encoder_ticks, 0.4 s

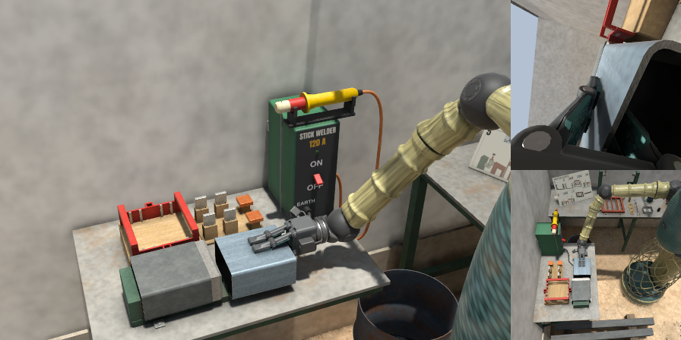R joints 85 17 33 72 -111 63 111, 807 56 103, 12 99 -1, 0 -1 -100, 3. Torso joints 771. Base. Camera -184 552 1049, 75 -37 -55, -45 -89 -1
3014,2238,2421,2870,783,2760,3308,3,771,0,0,2048

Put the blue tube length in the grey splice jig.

3013,2239,2423,2870,780,2772,3309,0,771,0,0,2048
